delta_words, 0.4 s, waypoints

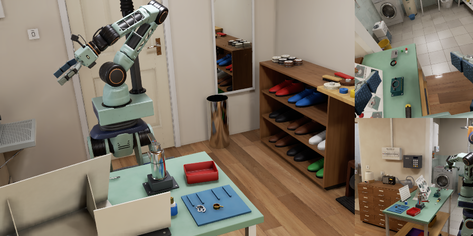R -523 408 1533, -78 51 -35, -39 4 92, 138. Base. Camera 838, -3 37 93, 100 8 0

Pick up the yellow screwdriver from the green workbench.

R left 30 down 58 away 24 tipnear 4 cw 15 tipright 22 B500500500
